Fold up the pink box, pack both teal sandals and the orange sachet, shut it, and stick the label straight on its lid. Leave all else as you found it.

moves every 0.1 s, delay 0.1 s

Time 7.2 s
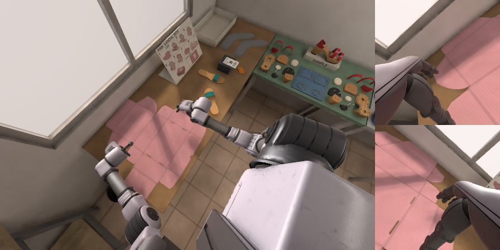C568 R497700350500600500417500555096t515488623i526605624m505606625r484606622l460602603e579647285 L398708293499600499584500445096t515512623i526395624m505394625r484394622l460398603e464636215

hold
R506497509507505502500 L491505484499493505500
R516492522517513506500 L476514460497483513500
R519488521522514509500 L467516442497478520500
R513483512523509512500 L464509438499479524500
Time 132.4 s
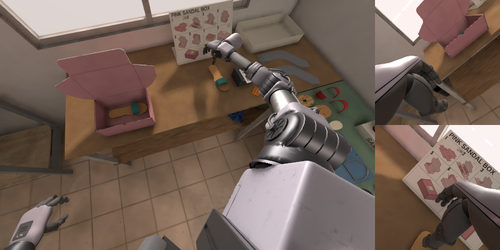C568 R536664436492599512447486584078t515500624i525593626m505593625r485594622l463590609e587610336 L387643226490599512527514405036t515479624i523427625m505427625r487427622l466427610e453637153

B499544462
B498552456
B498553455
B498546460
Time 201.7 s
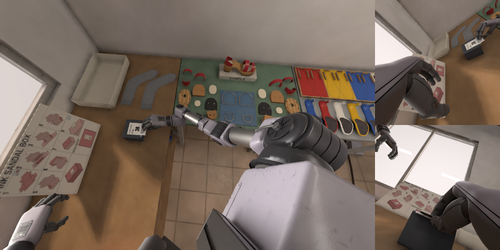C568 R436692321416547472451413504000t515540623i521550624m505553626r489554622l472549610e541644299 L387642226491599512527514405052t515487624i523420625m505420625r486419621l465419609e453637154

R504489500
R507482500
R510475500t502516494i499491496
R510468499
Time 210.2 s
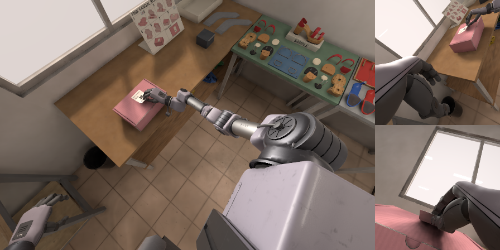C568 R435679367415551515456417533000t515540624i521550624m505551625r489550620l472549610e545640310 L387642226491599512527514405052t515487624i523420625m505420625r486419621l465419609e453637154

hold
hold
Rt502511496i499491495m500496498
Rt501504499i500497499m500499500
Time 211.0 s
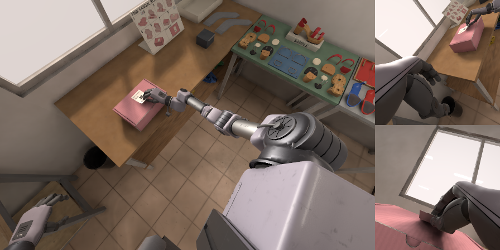C568 R435679367415551515455417533000t515538624i521551624m505552625r489551620l471550610e545640310 L387642226491599512527514405052t515487624i523420625m505420625r486419621l465419609e453637154

Rt500497500i500503500m500503500r500504500l499504500
Rt500492500i501508501m500509500r499509501l498508500
Rt500487500i501512501m500512500r499512501l497512501
Rt500484500i501513501m500513500r499512501l497513500
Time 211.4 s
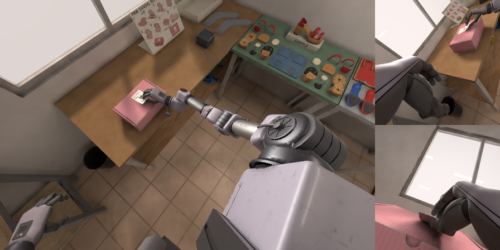C568 R435679367415551515455417533015t515530624i522559625m505560625r488560621l470558610e545640310 L387642226491599512527514405052t515487624i523420625m505420625r486419621l465419609e453637154

Rt500482499i501513500m500512500r499513501l497513500
Rt500482498i501512500m500511500r499511500l498509500
Rt500480498i501511500m500511500r499511500l498511500
Rt500480498i501511500m500511500r499511500l497513499
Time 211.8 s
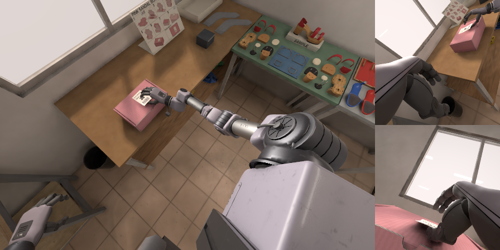C568 R435678367415551515456417533047t515514622i523575625m505576625r487575622l466573610e545640310 L387642226491599512527514405052t515487624i523420625m505420625r486419621l465419609e453637154

Rt500478499i501510500m500510500r499511500l498510500
Rt500479499
Rl499504500
Rt500480498
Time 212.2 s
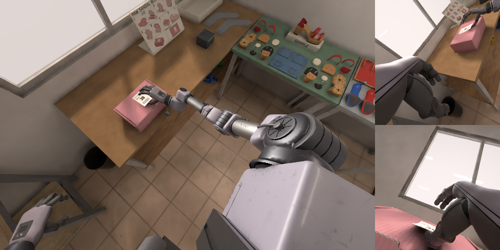C568 R435677367415551515456417533061t516509623i524585625m505585625r486585622l464584610e545640310 L387642226491599512527514405052t515487624i523420625m505420625r486419621l465419609e453637154

hold
hold
Rt499481497
R503507497t499483498
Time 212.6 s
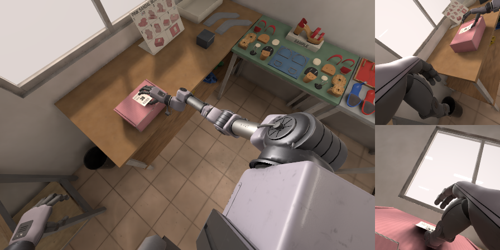C568 R435677367415551515456416533062t516509623i524585625m505585625r486586621l464586610e545640310 L387642226491599512527514405052t515487624i523420625m505420625r486419621l465419609e453637154

R502506497499500499500t499486498
R502506497498500495500
R500506497496500492500
R500505497495501490500
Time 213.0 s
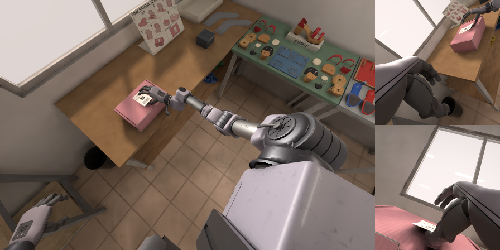C568 R434678367418556513451420535061t515510623i524585625m505585625r486586621l464586610e546641309 L387642226491599512527514405052t515487624i523420625m505420625r486419621l465419609e453637154

R501503498495501490500
R501501499496501490500
R499501500496502490500
R497500501495502488500
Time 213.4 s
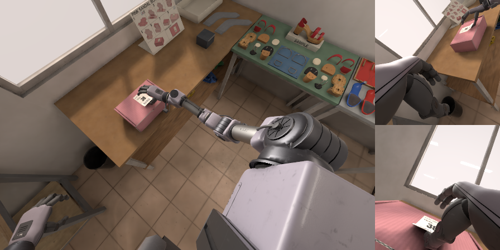C568 R434678367427568510440430540065t517506622i524585625m505585625r486586621l464586610e543644302 L387642226491599512527514405052t515487624i523420625m505420625r486419621l465419609e453637154

R497500501494502486500
R497500501494502485500t498491499
R496501502493502482500
R493501503490502478500t498495499
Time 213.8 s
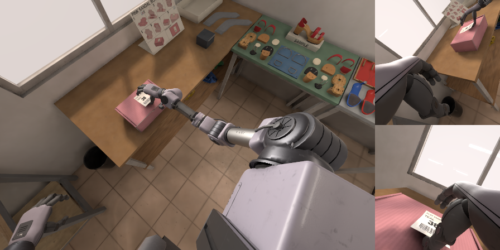C568 R433679368445583503428450547072t515498622i524585625m505585625r486586621l464586610e535643300 L387642226491599512527514405052t515487624i523420625m505420625r486419621l465419609e453637154

R492500505489503475500
R492500506489503473500
R492502505489503473500
R492503505489502473500t499499500
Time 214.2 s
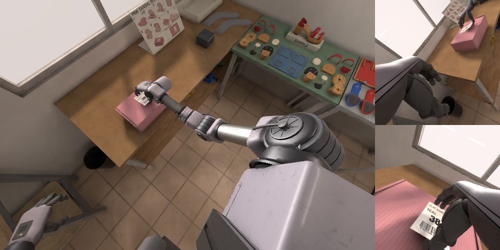C568 R431680369480597489418489556075t514495621i524585625m505585625r486586621l464586610e518634305 L387642226491599512527514405052t515487624i523420625m505420625r486419621l465419609e453637154

R494505503490502476500t499500500
R496506502493501482500
R500506500496501489500t500502500
R503504498t501505502i500498500m500499500r500499500l500499500
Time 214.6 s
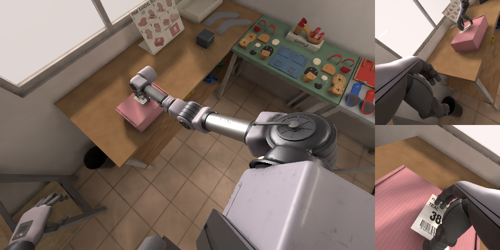C568 R430681370506597478420517557075t513495621i524585625m505584625r486586621l464586610e504619310 L387642226491599512527514405052t515487624i523420625m505420625r486419621l465419609e453637154

R505504496t502516504i500494500m500498500r500495500l501496500
R505504496t502524503i499490500m500495500r501494500l501494500
R504503496t502524500i499490499m500495500
R503502497t502520499i499492499m500494500r500497500
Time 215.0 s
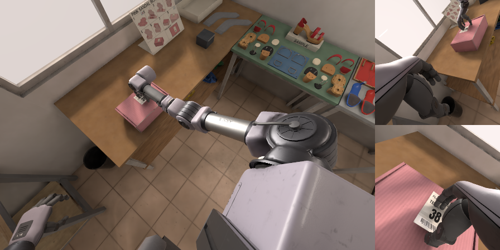C568 R432682369507597478420519558051t514513625i523575625m505580625r486580622l465580610e504620310 L387642226491599512527514405052t515487624i523420625m505420625r486419621l465419609e453637154

R502502497t501496500i501510501m500505501r500505500l499504500
R502502497t501489500i501512501
R501502497t501487500l499504500
R501501497t501491500m500506501r500503500l500502500
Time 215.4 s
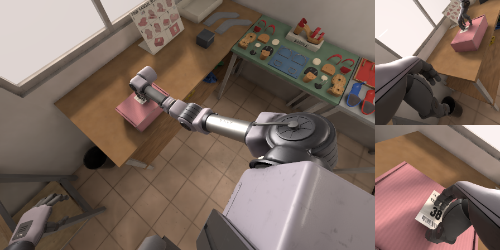C568 R433681369507597478421519558060t515508624i524584626m505582625r486585622l464584610e506622309 L387642226491599512527514405052t515487624i523420625m505420625r486419621l465419609e453637154

Rt501495500m500506501r500501500
R501502498t500501500
Rt500504500m500505501
hold
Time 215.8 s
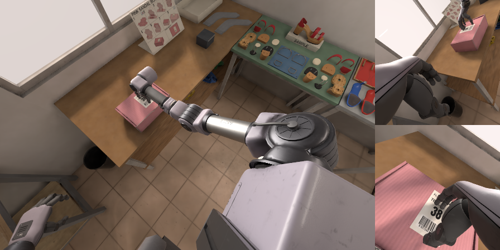C568 R433681368507597478421519558063t515507624i524585626m505584625r486586622l464585610e506623308 L387642226491599512527514405052t515487624i523420625m505420625r486419621l465419609e453637154

hold
Rm500505501
hold
R500497499m500506501
R500490499
R500492499505501505500m500502500
R501501499513505513500m500497499
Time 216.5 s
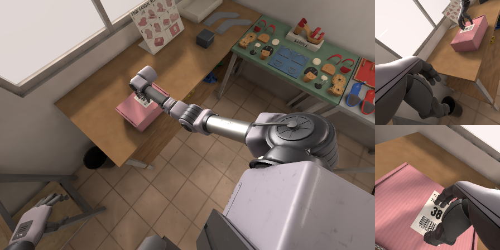C568 R433679368506598479420517558065t516508624i524585626m505590626r486586622l464585610e508625307 L387642226491599512527514405052t515487624i523420625m505420625r486419621l465419609e453637154

R503510496513505513500m500496499
R503512497
R499510501502501502500
R499509502
